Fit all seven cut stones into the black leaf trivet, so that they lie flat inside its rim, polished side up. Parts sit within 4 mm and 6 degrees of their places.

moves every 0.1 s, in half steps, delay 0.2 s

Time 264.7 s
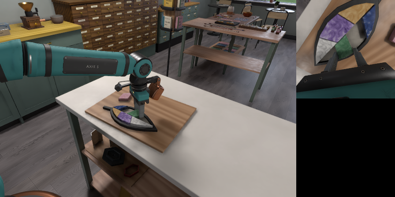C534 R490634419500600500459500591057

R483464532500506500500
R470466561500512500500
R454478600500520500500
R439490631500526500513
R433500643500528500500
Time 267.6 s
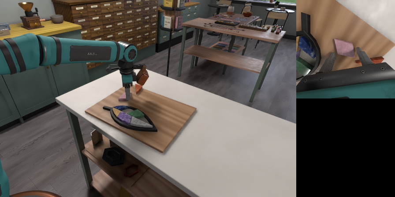C534 R474634456500600500484500599067

hold
R498498498500500500482
hold
hold
hold
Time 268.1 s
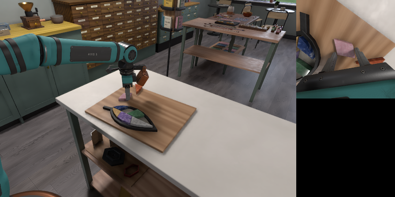C534 R474635455500600500484500599053

hold
R500498498500500500495
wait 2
R498482500
R499464496500502498500
R501444480500512498500
R506436454500524498500
R512450417500546500500
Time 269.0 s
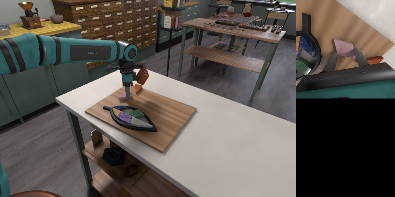C534 R474631455500600500485500599053

R517474383500564500500
R520496365500576500500
R520506363500576500500
R517508387500562500500
R513508421500544500500
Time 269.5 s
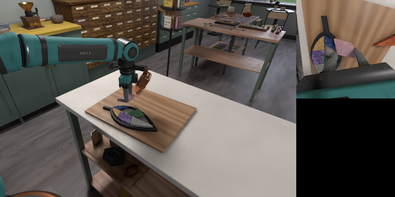C534 R478626433500600501528499596053

R506504455498524501500
R501500479498512501500
R498498492
hold
hold
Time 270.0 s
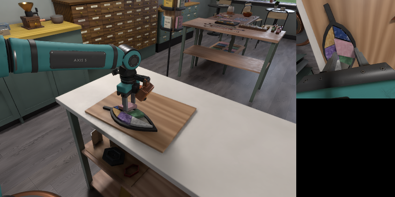C534 R480627422500600500547500588053

hold
R497500499
R497504499
R497510499
R500514500
R500516500
R500516500
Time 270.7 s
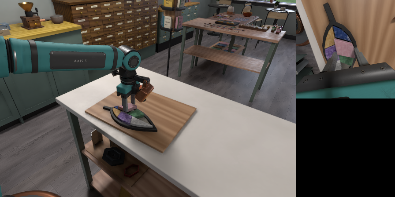C534 R480629422500600500547500588053

R497512499
R497508499
hold
hold
R497498499502498499500
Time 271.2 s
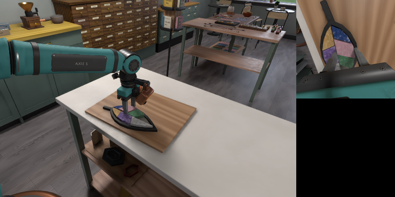C534 R480632422500600500547500588053

hold
hold
hold
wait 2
R499500498500502500510
R500498500500502500506
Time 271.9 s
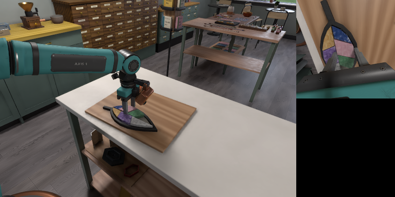C534 R480632422500600500546500589053

R500488509500504500500
R500478522500510500500
R505474556500526500500
R512476592500544500500
R518486631500562500500
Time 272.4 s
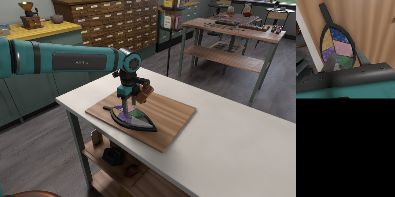C534 R480629426500600500552500586059

R521492656500572500495
R523498669500580500500
R523502673500582500500
R521504668503580500500
R520508654503572499500
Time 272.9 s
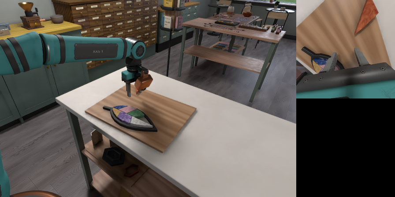C534 R485628457500600499587500550054

R514508619503556499500
R510506581502538501500
R504502544502522500500
R503498519
hold
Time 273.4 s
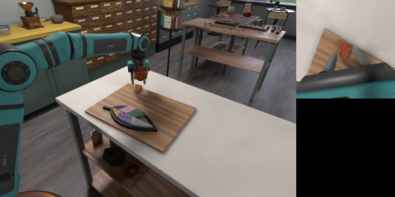C534 R488630481500600500599500514054

hold
hold
R498508500
R498518500
R498524500
R498522500
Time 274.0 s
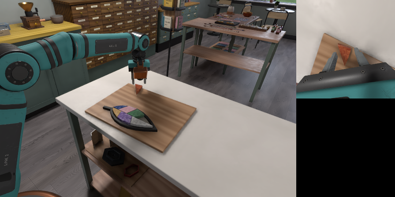C534 R488631482500600500599500512054

R498516500
R498510498
hold
hold
hold
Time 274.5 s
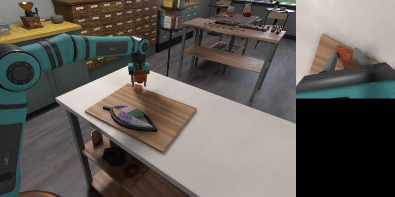C534 R488635482500600500599500512054

R498498500500500500480
hold
hold
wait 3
R500480498
R501464494
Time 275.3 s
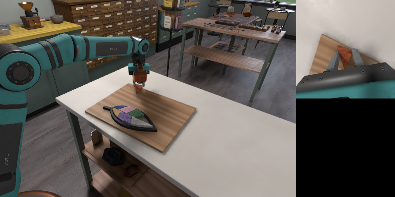C534 R488635482500600500599500512039

R501444478500494500500
R501436456500486500500
R504448422500474500500
R507468388500462500500
R511488361500454500500
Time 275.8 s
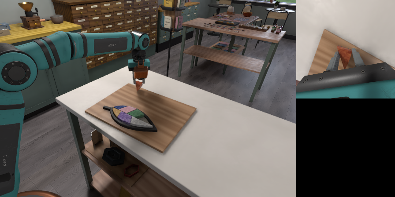C534 R488626476500600500598500519039

R512494348500448500500
R513496342498446499500
R513498340498446499500
R511500339499446497500
R509502341498446499500
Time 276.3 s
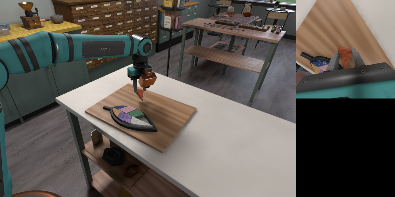C534 R491625446500600501585500553039

R510506348498448499500
R510508360498452499500
R509508393499462499500
R504506425499474498500
R501504459
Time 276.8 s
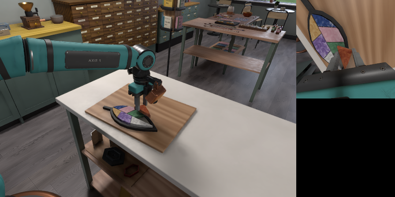C534 R494627415500600501561499579039

R500500480499492498500
hold
R498496497500498500500
R497496499
hold
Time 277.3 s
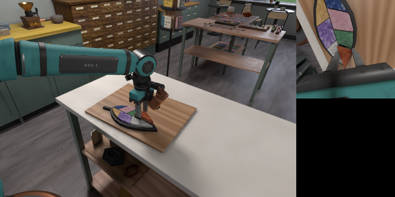C534 R494627410500600500555500583039

hold
hold
hold
R496496501
hold
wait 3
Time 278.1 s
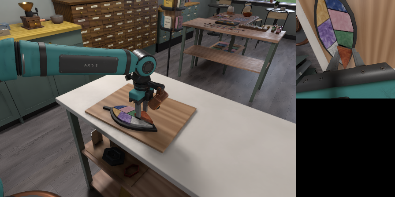C534 R494627410500600500555500583039

R498500501
R500504500
R500510500
R500514500
R497516499
R497516499
R497512499
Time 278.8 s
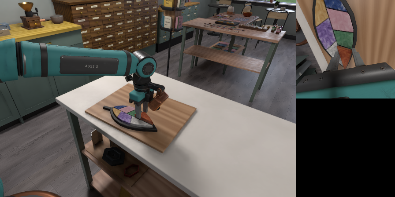C534 R494630410500600500555500583039

hold
R497502499
hold
hold
R497500499500500500510
R497498499500500500506
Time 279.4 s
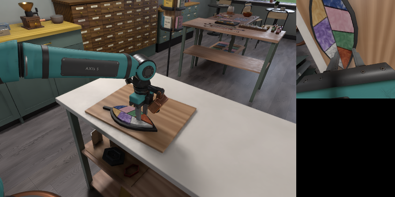C534 R494632410500600500555500583039

R496484501
R493462500
R485426503
R477396506500500500540
R471380507500500500540
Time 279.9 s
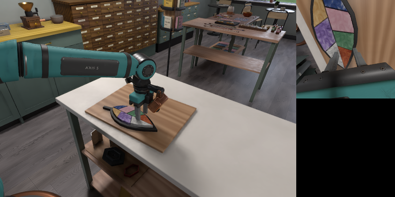C534 R493629410500600500555500583045

R471380507500500500540
R476404507500500500535
R482434505
R488464503
R493480500
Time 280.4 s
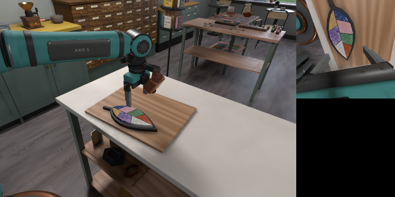C534 R489607412500600500555500583110

hold
hold
hold
hold
hold
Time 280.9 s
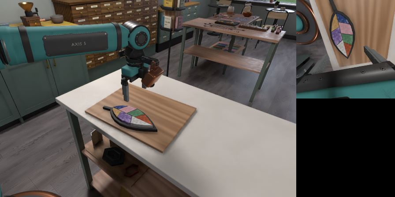C534 R488604412500600500555500583110

hold
hold
hold
hold
hold
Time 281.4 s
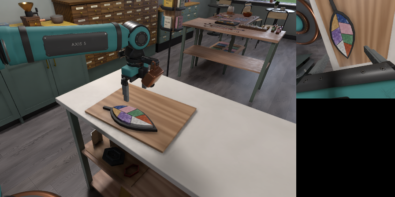C534 R488604412500600500555500583110

hold
hold
hold
hold
hold
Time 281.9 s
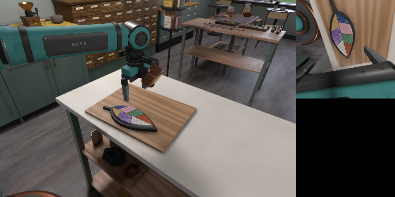C534 R488604412500600500555500583110

done
